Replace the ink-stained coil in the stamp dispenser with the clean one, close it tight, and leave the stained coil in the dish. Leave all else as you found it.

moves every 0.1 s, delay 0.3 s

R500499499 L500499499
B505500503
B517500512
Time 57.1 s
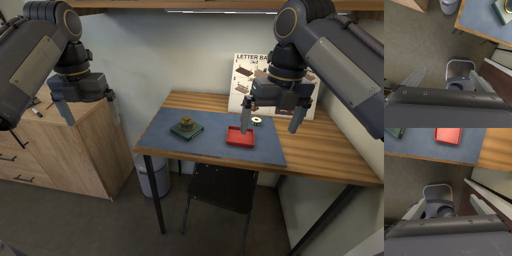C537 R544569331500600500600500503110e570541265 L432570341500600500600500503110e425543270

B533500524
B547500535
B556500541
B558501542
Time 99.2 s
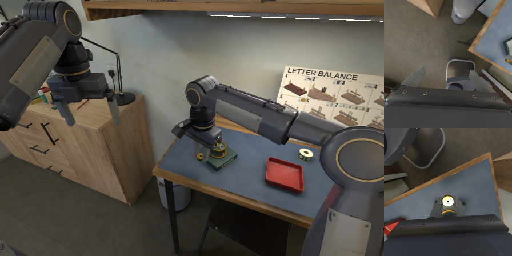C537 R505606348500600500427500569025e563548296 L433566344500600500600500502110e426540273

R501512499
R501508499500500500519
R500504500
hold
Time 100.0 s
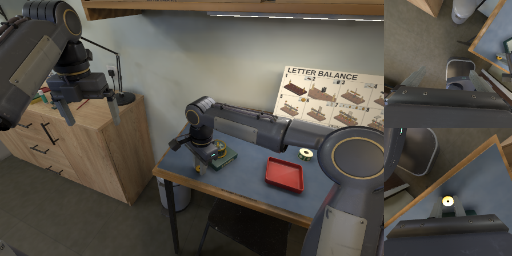C537 R505618348500600500442500581038e563550297 L433566344500600500600500502110e426540273

hold
R500494499
R500487499501501500500
R500476499501507500500
R501467499500514500532
R504462502500518500500
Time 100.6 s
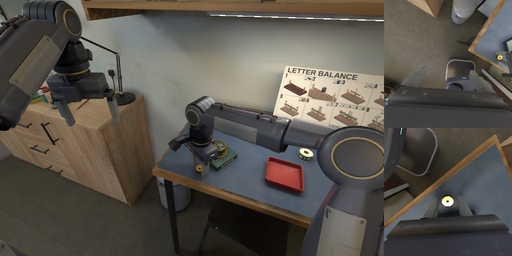C537 R505617348500600500442500581044e563549297 L433566344500600500600500502110e426540273

R507462505500519500500
R514472512500519500500
R519481519500519500500
R523492523500518500500
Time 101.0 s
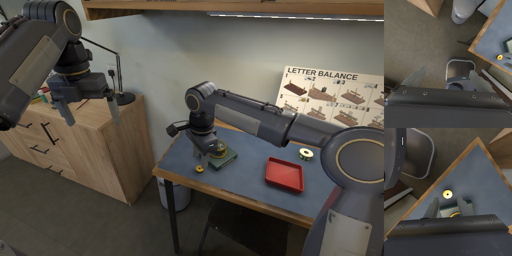C537 R505604349500600500458500591055e562547294 L433566344500600500600500502110e426540273

R524497524500518500500
R524499524500519500500
R522500521500518500500
R516503515500518499500
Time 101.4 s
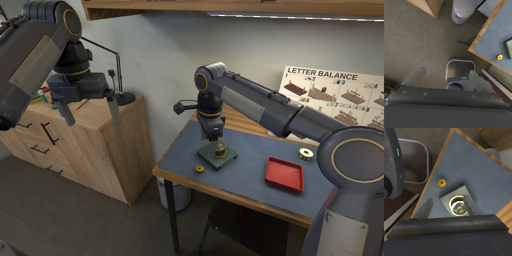C537 R512597355500600500480500598076e561548295 L433566344500600500600500502110e426540273

R511505509500517499500
R504503504501511500500
R502501501
hold
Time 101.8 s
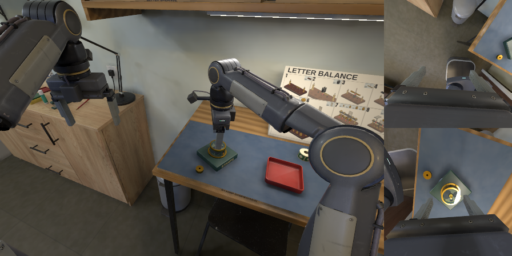C537 R520598364500600500507500600076e561550298 L433566344500600500600500502110e426540273

hold
R500504499
R500509499
R500516499
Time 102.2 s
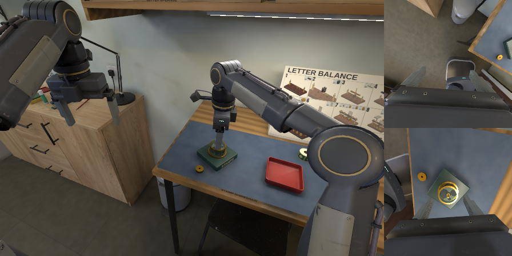C537 R522599365500600500516500599076e561550298 L433566344500600500600500502110e426540273

R500520499
R501519499
R501515499
R500510499
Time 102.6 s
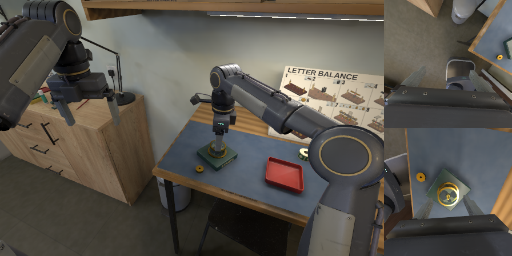C537 R521603365500600500516500599076e562550298 L433566344500600500600500502110e426540273

R500506499
R500502499500500500500
hold
R500499499500500500476
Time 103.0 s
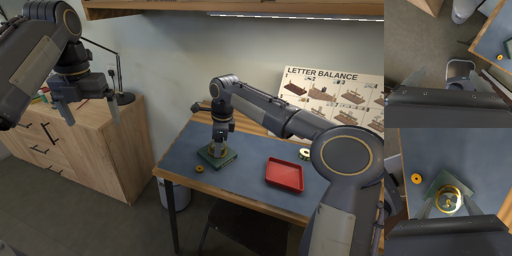C537 R522609365500600500516500599076e563550298 L433566344500600500600500502110e426540273

hold
hold
hold
hold
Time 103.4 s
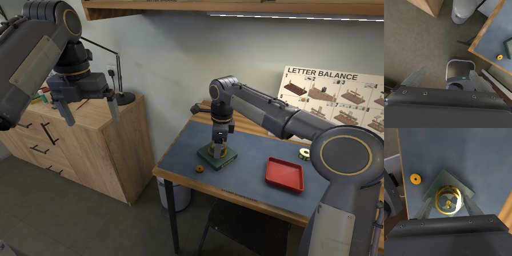C537 R522610365500600500516500599076e563551299 L433566344500600500600500502110e426540273

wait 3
R500496499
R500491499
R500482499
R500474499
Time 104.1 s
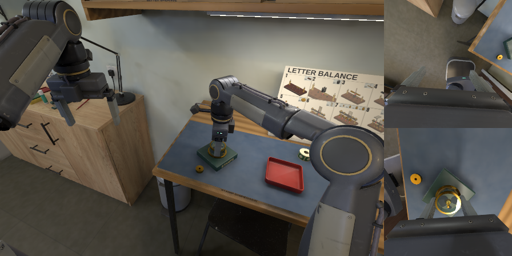C537 R522610365500600500516500599057e563551299 L433566344500600500600500502110e426540273

R500464499
R501460498
R503466495
R507478490
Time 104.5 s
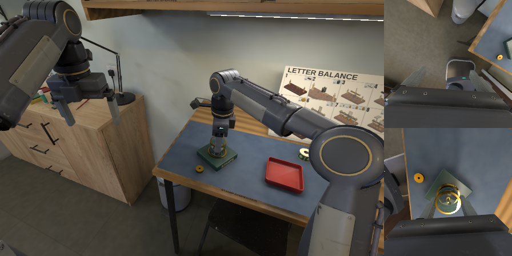C537 R521603365500600500516500599057e562550298 L433566344500600500600500502110e426540273

R513489481
R518496472
R522505467
R523512465
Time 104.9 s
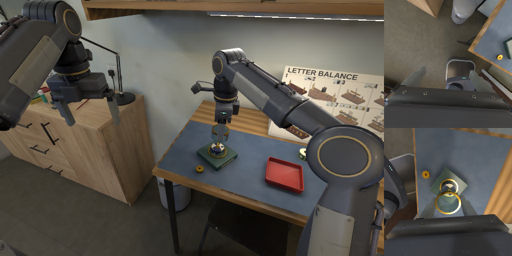C537 R523590364500600500516500599057e560549297 L433566344500600500600500502110e426540273

R523524466
R521533469
R516536477
R510533484
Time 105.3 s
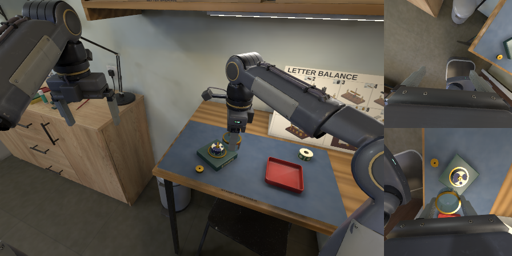C537 R532593350500600501516499599057e571542280 L433566344500600500600500502110e426540273

R505528492
R502523497
R500518499
R500514499
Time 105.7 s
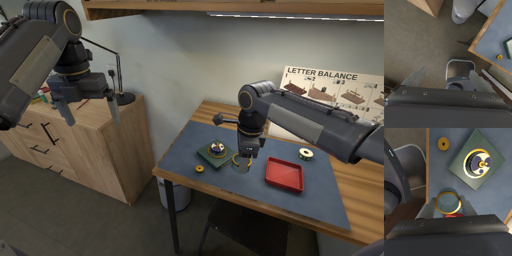C537 R537606342500600500516500599057e574541273 L433566344500600500600500502110e426540273

R500509499
R500506500500500500516
hold
hold
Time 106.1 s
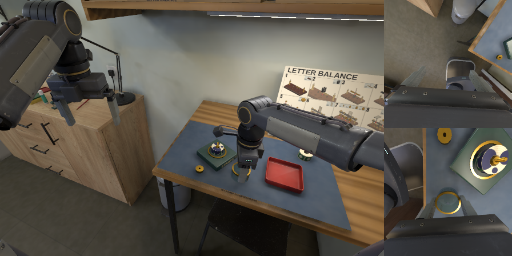C537 R538615341500600500516500599057e575541274 L433566344500600500600500502110e426540273

hold
hold
hold
hold
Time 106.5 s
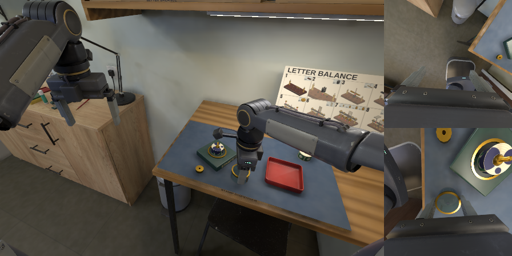C537 R538616341500600500516500599060e575541274 L433566344500600500600500502110e426540273

hold
R500493499
R500484499
R500469499
R500459500500500500491
R497463503
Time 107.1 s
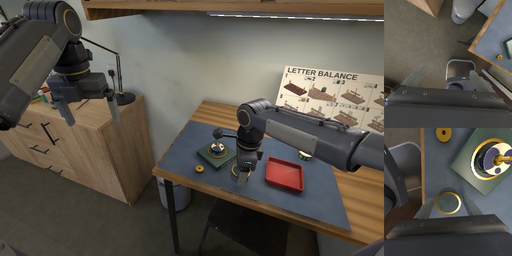C537 R538615341500600500516500599073e575541274 L433566344500600500600500502110e426540273

R493476508
R488489517
R483496526e492510533
R478500531
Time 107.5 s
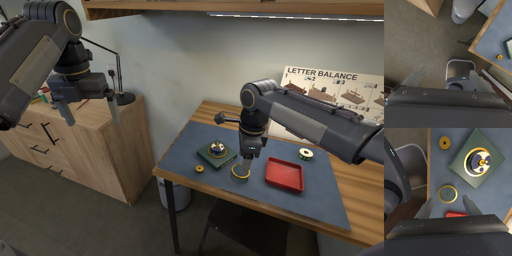C537 R537601342500600500516500599065e574540273 L433566344500600500600500502110e426540273

R477500533
R477500532
R479500530
R485500522
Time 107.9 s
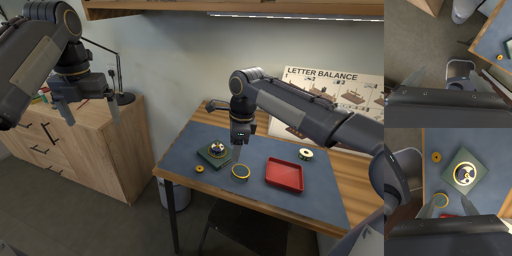C537 R531599352500600500516500599064e571544284 L433566344500600500600500502110e426540273

R491499513
R496499505
R499499501
hold
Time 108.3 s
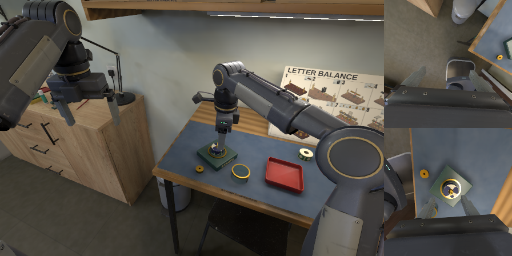C537 R523599364500600499516500599064e563549297 L433566344500600500600500502110e426540273

hold
R500503499
R500506500
R501513500
R501518499
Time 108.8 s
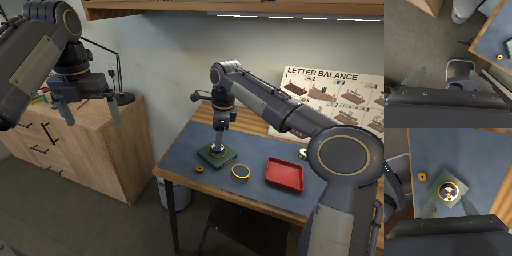C537 R521599365500600500516500599064e561550299 L433566344500600500600500502110e426540273

R501519499
R500516499
R500513499
R500510499
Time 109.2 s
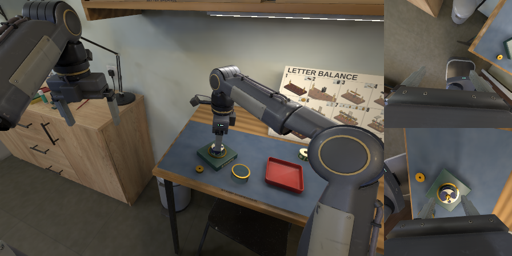C537 R522604366500600500516500599064e562551299 L433566344500600500600500502110e426540273

R501507499
R501504499
hold
hold
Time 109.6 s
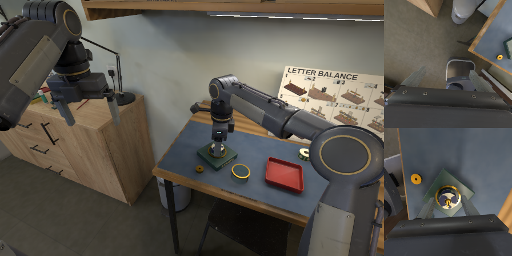C537 R521610365500600500516500599064e563551299 L433566344500600500600500502110e426540273

R500499499500500500474
hold
hold
hold
hold
